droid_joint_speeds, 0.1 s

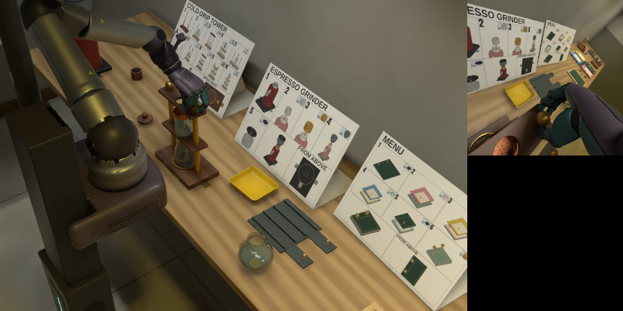R joints -92 56 -63 105 15 52 93, 418 217 287, 1 0 -100, 46 -89 1, 19, tips 5 29 123, 26 63 125, 5 63 124, -10 43 56, -22 42 51. Torso joints 824. Base. Camera -359 -1049 1377, 44 61 -65, 81 -59 0

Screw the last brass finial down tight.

[-0.09, -0.47, 0.14, 0.58, -0.40, -1.26, -0.94, 0.58, 0.042, -0.054, 0.004, -0.012, 0.036, -0.001, 0.005, 0.054, 0.005, 0.001, -0.001, 0.021, 0.000, -0.006, 0.031, 0.000, 0.000, 0.000, 0.00]
